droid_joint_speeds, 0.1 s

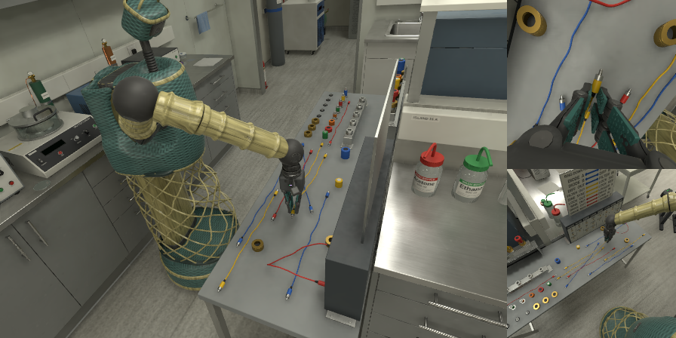R joints 137 40 22 105 -61 -54 123, 726 -356 74, 1 -3 -100, -100 -3 -1, 11. Torso joints 614. Camera 915 -1163 875, -30 74 -60, 95 28 -12

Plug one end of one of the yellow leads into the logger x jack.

[0.13, 0.31, 0.17, -0.16, -0.08, -0.39, -1.53, 1.00, -0.008]
